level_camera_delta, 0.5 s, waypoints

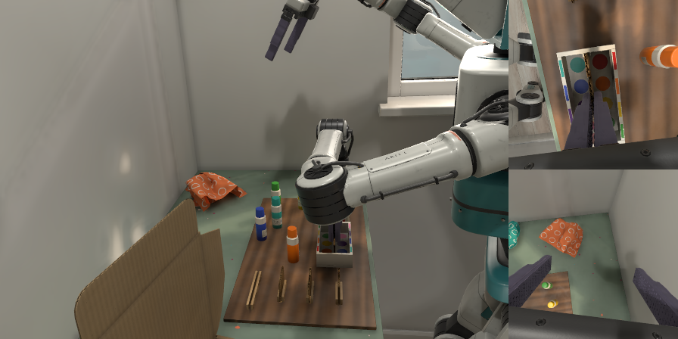R 61 190 1372, -45 87 22, 44 0 90, 128. L 153 581 983, 0 100 -4, -99 1 15, 4. Base. Camera 631, -3 37 93, 100 7 0

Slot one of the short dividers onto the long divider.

R500500500 L472433467501500499522 B500500500
